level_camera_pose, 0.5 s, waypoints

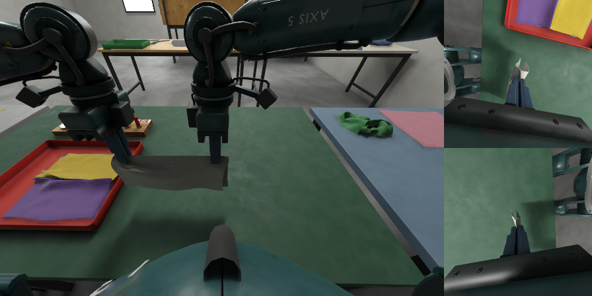R -13 239 230, 0 99 -11, -2 -11 -99, 2. L -210 240 234, 0 99 -10, 2 10 99, 2. Base. Head 0 43. Camera 431, 0 68 73, 100 0 0
R497560308500599489498489401002 L447560309500599490502510599002 B500500500 E500500

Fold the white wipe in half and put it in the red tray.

R497560307500599489498489401000 L447560309500599489502511599000 B499504500
